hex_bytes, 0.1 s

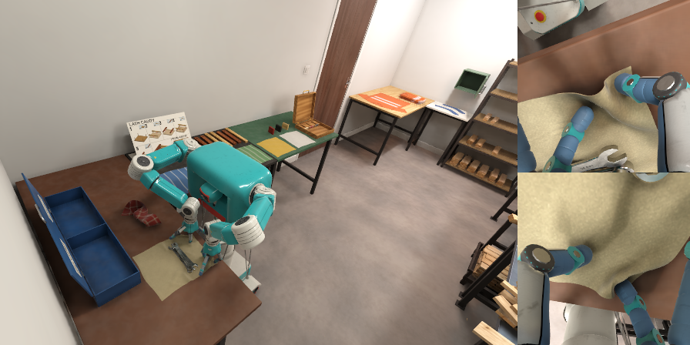R -185 1104 958, -1 100 1, -24 -1 97, 31, tips 0 -22 123, 92 0 112, 0 23 123, -95 0 110. L -61 1104 839, 0 100 0, 93 0 -36, 29, tips 0 21 122, 96 0 108, 0 -22 122, -96 0 108. Base. Camera 1116, 9 56 82, 99 -15 0

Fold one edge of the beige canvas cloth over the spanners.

7FE7F5800800800800D098008108008008008008008008008008008007FA7F3800800800800CF68007F080080080080080081A805800800800800800800
